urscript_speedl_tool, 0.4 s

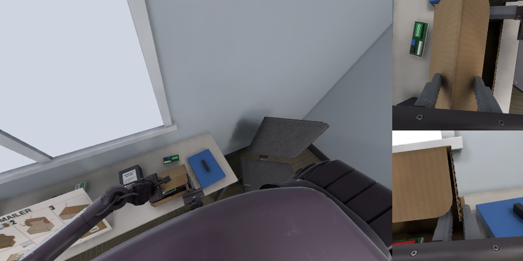R -47 767 243, -35 5 93, 94 3 35, 14. L -179 702 198, 12 91 40, 37 33 -87, 48. Base. Camera 877, 0 79 62, 100 0 0

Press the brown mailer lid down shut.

speedl(in_tool([0.000, -0.003, -0.025, 0.00, -0.02, 0.01]), a=5) # right
rq_move(222) # right
speedl(in_tool([-0.001, 0.000, 0.003, 0.00, 0.00, 0.00]), a=5) # left
rq_move(147) # left
set_base([0.000, 0.000, 0.000])
